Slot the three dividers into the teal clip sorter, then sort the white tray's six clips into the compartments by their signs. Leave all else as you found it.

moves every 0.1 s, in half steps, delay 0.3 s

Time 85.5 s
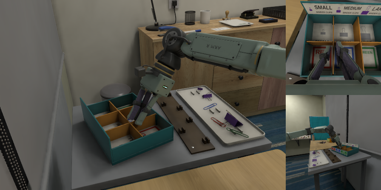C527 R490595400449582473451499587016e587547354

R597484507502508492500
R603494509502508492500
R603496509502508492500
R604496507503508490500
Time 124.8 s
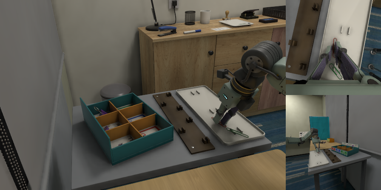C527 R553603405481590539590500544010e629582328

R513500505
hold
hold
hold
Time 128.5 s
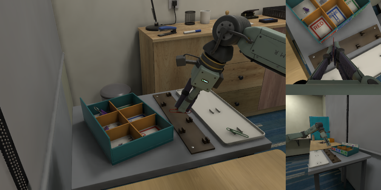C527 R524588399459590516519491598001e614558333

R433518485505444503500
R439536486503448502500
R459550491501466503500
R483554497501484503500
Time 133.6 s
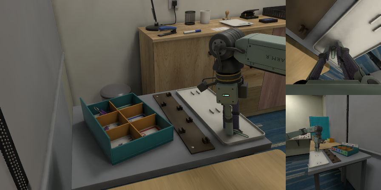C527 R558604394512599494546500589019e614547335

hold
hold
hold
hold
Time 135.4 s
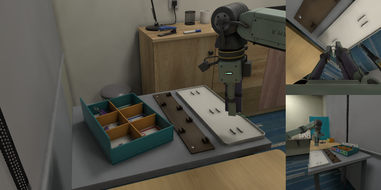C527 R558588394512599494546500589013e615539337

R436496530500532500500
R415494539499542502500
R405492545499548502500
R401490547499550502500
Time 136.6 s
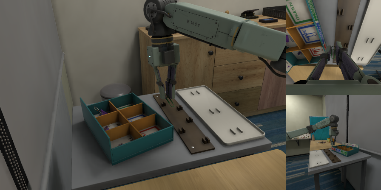C527 R510584416505599487596499527013e578541367

R403502544500548504500
R413518540500544504500
R443548527499530502500
R475572511499512502500
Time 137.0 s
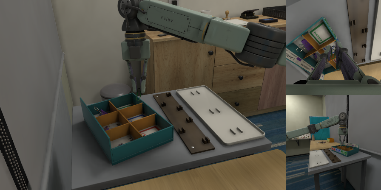C527 R489582426501599486600498490013e567542389

R491574499501504503500
R498560499
R500546500
R500528500
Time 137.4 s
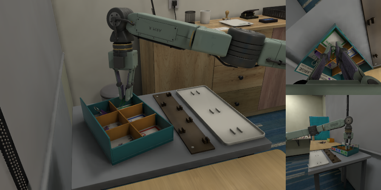C527 R479594430497599486596499473013e562548405

R500514500
R500504500
hold
hold
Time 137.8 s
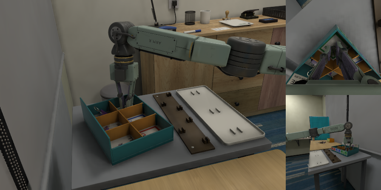C527 R478602430497599487596500472013e562553400

R500500500500500500517
hold
hold
hold
hold
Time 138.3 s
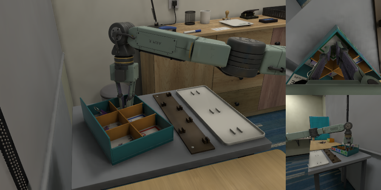C527 R478603430496599486596500472018e562553400

hold
R500492500
R500478500
R502456501
R504432500
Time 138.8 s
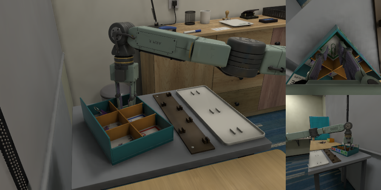C527 R478603430496599486596500472030e562553400

R520418498
R544422495
R555436492
R554450494
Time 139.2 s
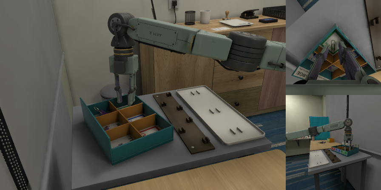C527 R479593430496599486596500472030e562548402

R541464496
R530476496
R515490497
R506498501
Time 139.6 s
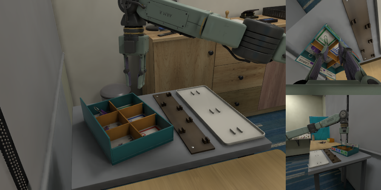C527 R489579429496599486596500472030e567540392

R502500501
hold
hold
hold
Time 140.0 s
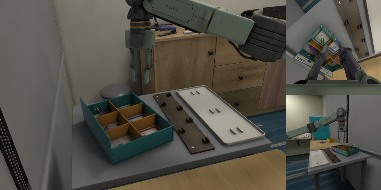C527 R493575429496599486596500472030e568538389

hold
hold
hold
hold
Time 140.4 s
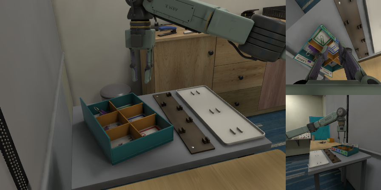C527 R493575429496599486596500472030e568538389

hold
hold
hold
hold
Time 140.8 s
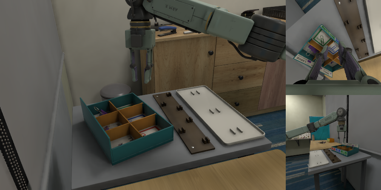C527 R493575429496599486596500472030e568538389

done
